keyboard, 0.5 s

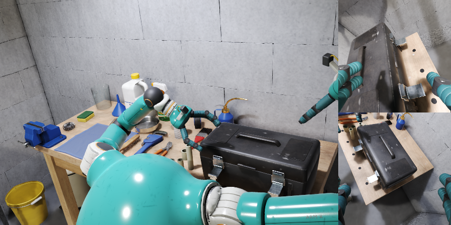R 359 373 745, -11 73 67, 86 -27 44, 126, tips 0 -75 146, 12 74 147, -12 74 147. L 67 556 968, 75 59 -31, -64 50 -59, 95, tips 0 57 146, 12 -56 147, -12 -56 147. Camera 813, -5 42 90, 99 12 0

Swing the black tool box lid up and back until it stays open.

L> d70 f57 s29 i20 q3 j1
